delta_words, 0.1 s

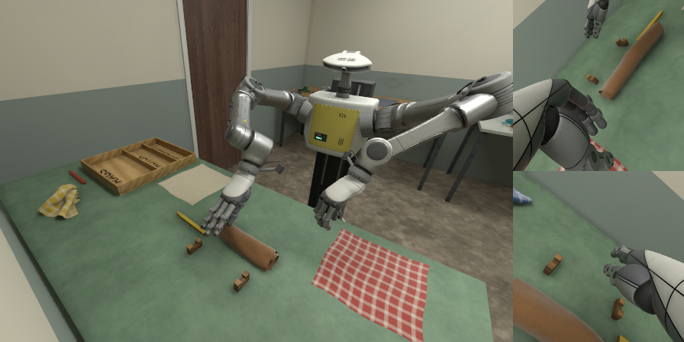R -42 481 540, -2 100 -3, -60 -4 -80, 39, tips 30 105 101, 28 154 105, 5 166 110, -19 156 106. L 232 466 537, 0 100 0, 88 0 47, 32, tips 15 -27 134, 25 -75 135, 6 -75 136, -11 -75 132. Base. Camera 1410, 1 50 87, 100 -3 0

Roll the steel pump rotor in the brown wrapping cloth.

R right 0 open 18t490459527i498483517m500485512r502494506 L right 0 close 1t500501500i500500500m500500500r500500500 B500500500
